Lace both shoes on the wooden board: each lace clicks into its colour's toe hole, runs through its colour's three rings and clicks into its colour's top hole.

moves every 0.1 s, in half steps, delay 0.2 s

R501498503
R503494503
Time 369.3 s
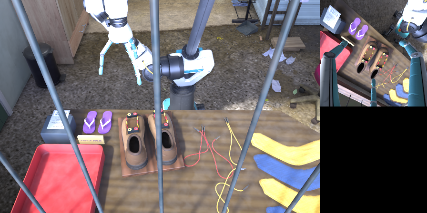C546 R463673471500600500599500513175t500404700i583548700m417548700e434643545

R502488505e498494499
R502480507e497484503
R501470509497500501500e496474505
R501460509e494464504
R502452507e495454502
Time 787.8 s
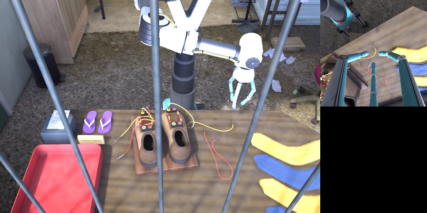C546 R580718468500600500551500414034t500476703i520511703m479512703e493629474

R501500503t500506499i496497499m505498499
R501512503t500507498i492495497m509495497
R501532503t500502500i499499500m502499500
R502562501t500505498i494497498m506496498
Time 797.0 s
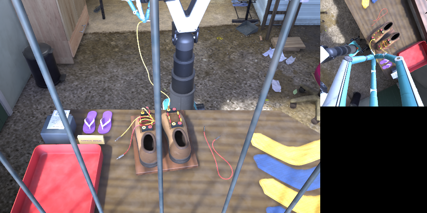C546 R484626486517598490414509449001t500495699i508505699m494502699e405601524

hold
hold
hold
hold
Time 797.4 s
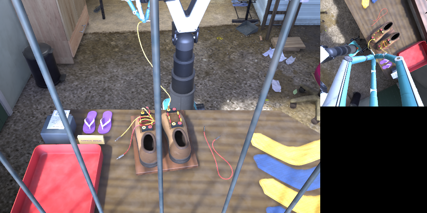C546 R484626486517598490414509449001t500495699i508505699m494502699e405601524

R503500503500502500500
R505512504500504500500
R506530507502510501500
R509562510505518504500
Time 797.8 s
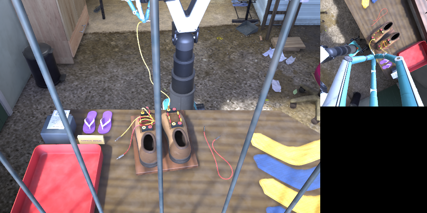C546 R484626486517598490414509450001t500495699i508505699m494502699e405601524

R514592514507526505500
R518618515509532505500
R519630518510536506500e483540506
R518636520510538506500e485538505
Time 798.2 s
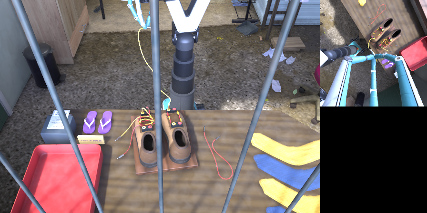C546 R485637487514599491409509460001t500495699i508505699m494502699e403606524

R520638521510538506500e489536500
R520640521509538505500e493536495
R521640519508538507500e499532487
R519640518508538507500
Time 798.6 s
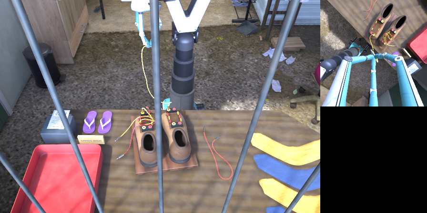C546 R488660490508600495402507481001t500495699i508505699m494502699e402611523

R519640518508538507500
R520636510506534507500
R519628496504526506500e518530464
R519616473502514505500e522528459
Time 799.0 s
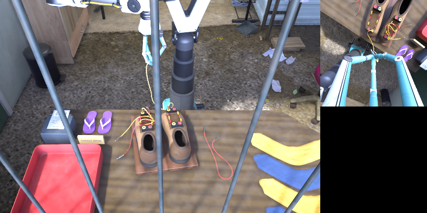C546 R490684492503600498400503503001t500495699i508505699m494502699e404616517

R517604451501502503500e527528459
R519592434500492504500e534526451
R521580429502482507500e546520443
R530558432505472515500e569504426
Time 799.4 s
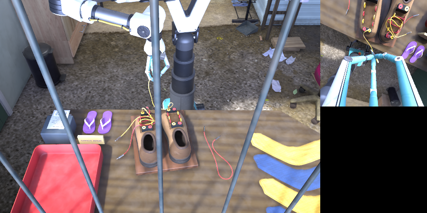C546 R493704487500600500401500511001t500495699i508505699m494502699e410619509

R538538442508462523500
R546522447512456530500
R548516454515452534500
R547516461514456529500
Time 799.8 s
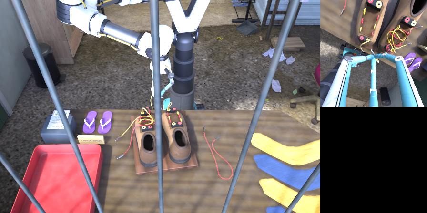C546 R497714476490599503401490494001t500495699i508505699m494502699e425619495

R545520466512460524500
R541526473507466516500
R538532480503472508500
R531532486500478504500
